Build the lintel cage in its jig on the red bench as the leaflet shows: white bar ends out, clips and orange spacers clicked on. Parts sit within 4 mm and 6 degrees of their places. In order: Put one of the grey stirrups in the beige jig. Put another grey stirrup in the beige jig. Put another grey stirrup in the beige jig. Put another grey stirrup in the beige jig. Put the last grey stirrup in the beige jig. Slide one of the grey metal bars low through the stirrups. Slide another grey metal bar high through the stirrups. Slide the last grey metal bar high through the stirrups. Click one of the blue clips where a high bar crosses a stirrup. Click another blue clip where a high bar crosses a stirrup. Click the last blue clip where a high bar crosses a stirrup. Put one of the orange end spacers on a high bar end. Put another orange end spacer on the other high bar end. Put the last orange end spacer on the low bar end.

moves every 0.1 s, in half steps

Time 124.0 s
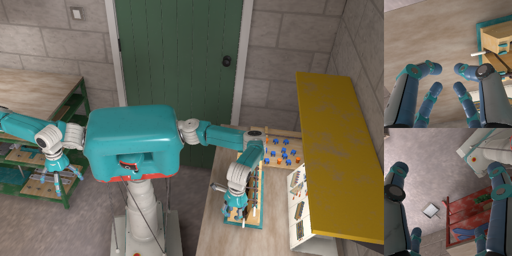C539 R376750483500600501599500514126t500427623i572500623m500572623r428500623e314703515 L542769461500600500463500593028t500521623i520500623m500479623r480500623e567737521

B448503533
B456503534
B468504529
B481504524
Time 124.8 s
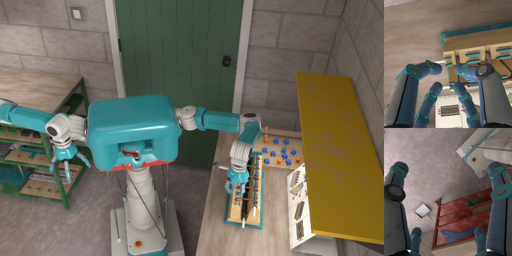C539 R379750496500600501598499521126t500427623i572500623m500572623r428500623e315703526 L546769486500600501456500590028t500521623i520500623m500479623r480500623e566737553

R498496506
hold
hold
hold
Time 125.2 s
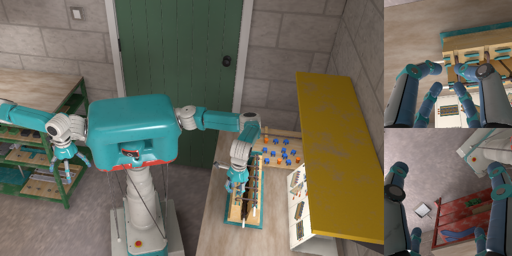C539 R379750496500600501598499521126t500427623i572500623m500572623r428500623e315703526 L547769487500600500456500590028t500521623i520500623m500479623r480500623e566737553

hold
B503500502
B514500510
B531501520
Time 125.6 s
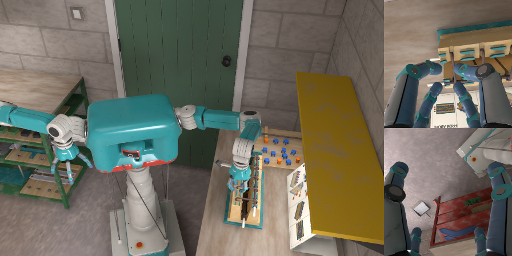C539 R384750492501600500597499525126t500427623i572500623m500572623r428500623e317703521 L551768489501600500453500588028t500521623i520500623m500479623r480500623e567737554

B544500522
B549499522
L496494502 B550499530
B546501526
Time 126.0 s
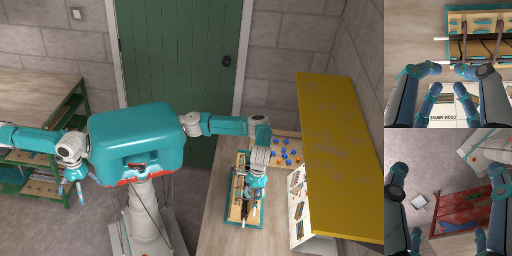C539 R399750466500600501594499534126t500427623i572500623m500572623r428500623e329703491 L566768479500600500445500583028t500521623i520500623m500479623r480500623e575737548

B536501518
B520502505
hold
L494490511
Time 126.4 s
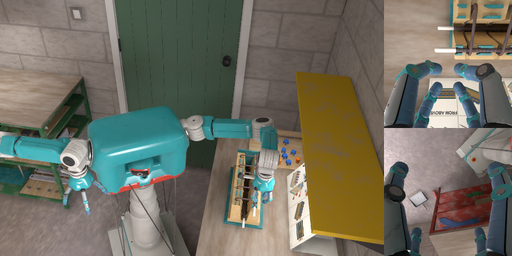C539 R403750459500600501593499537126t500427623i572500623m500572623r428500623e335703477 L570768476500600500443500582028t500521623i520500623m500479623r480500623e579737544

hold
hold
hold
hold
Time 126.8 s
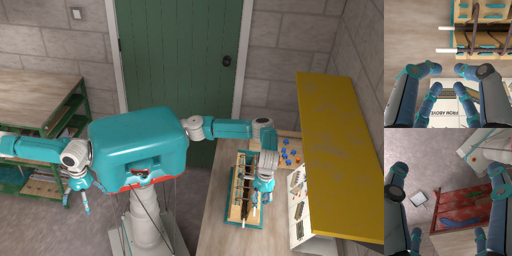C539 R403750459500600501593499536126t500427623i572500623m500572623r428500623e335703478 L570769475500600501443500582028t500521623i520500623m500479623r480500623e579737543

hold
hold
hold
hold
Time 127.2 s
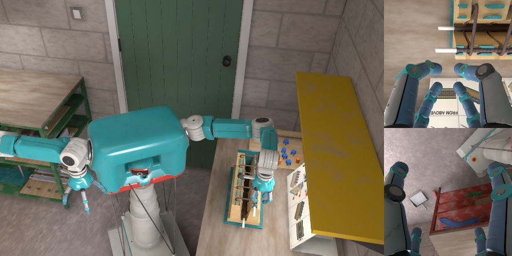C539 R403750459500600501593499536126t500427623i572500623m500572623r428500623e335703478 L570769475500600500443500582028t500521623i520500623m500479623r480500623e579737544

L505500514500496500500 B500500500
L513506525501492498500
L528514549501486496500
L539520568502480494500
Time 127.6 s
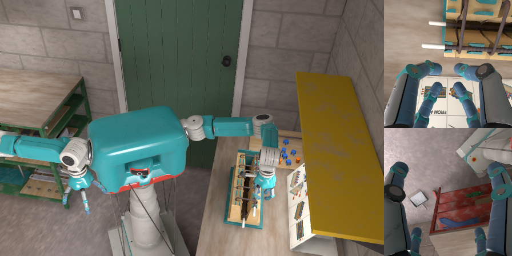C539 R403750459500600501593499536126t500427623i572500623m500572623r428500623e335703478 L574772483502600501436501577028t500521623i520500623m500479623r480500623e581737550

L546526581503474492500
L548528588503472492500
L550528592503472492500
L552528593503472492500
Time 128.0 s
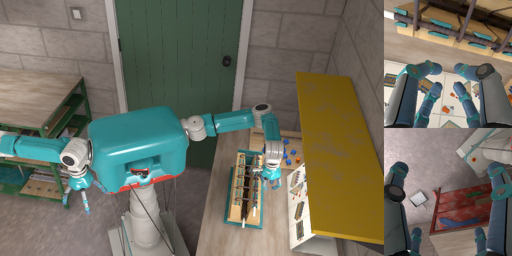C539 R403750459500600501593499536126t500427623i572500623m500572623r428500623e335703478 L586778502508600505421503562028t500521623i520500623m500479623r480500623e583737569

L551528595502470494500
L548526595501470496500
L545524596501470496500
L545524596501470496500
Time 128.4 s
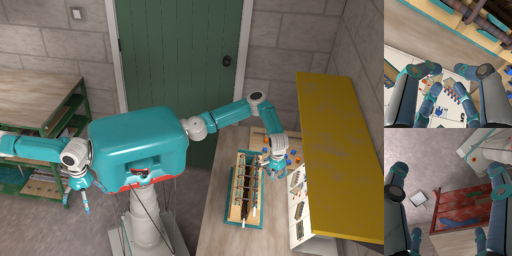C539 R403750459500600501593499536126t500427623i572500623m500572623r428500623e335703478 L596785523510599507409506542028t500521623i520500623m500479623r480500623e579733589

L544524597500470497500
L541522597501470498500
L541520600500470500500e463480560
L541518600498470499500
